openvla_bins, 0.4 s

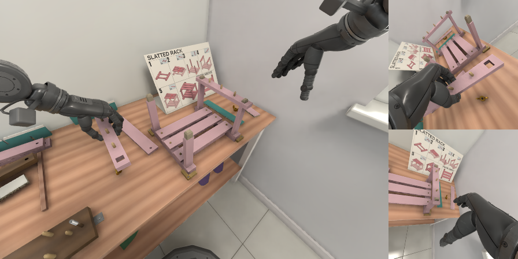R 252 -122 375, -3 70 71, -17 -71 69, 96, tips 15 -12 123, 21 106 124, 4 106 125, -13 107 122, -28 104 102. L -262 14 434, -2 70 71, -82 40 -42, 30, tips 15 -24 124, 21 -69 125, 4 -69 125, -13 -69 122, -28 -66 110. Base. Camera 1262, 3 -70 -71

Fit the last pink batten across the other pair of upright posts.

128 128 128 128 128 128 255 128 128 128 128 128 128 128 128 128 128 128 128 128 128 128 191 86 109 129 126 126 40 128 128 128 128 128 128 128 128 128 128 128 128 128 128 128 128 128 128
